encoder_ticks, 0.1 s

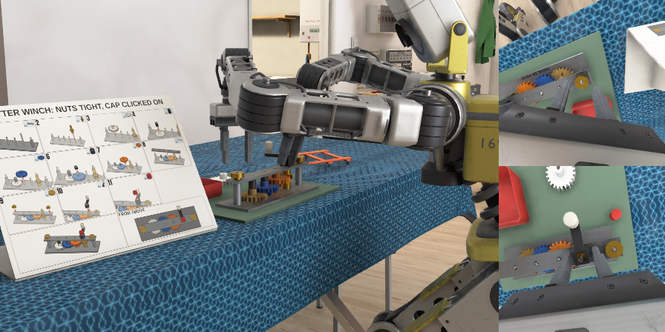R joints 108 23 -96 113 -93 89 -77, 411 -46 93, 31 -7 -95, -22 -98 0, 38. L joints 97 36 -80 95 96 -104 -167, 458 148 123, 0 0 -100, 73 69 0, 41. Torso joints 235. Base. Camera -129 1415 367, 40 -90 -19, -92 -40 0
3271,2304,956,3331,990,3057,1167,38,3147,2455,1141,3126,3145,869,153,41,235,0,0,2048

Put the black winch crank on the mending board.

3271,2304,956,3331,990,3057,1167,0,3147,2455,1141,3125,3145,869,153,41,235,0,0,2048
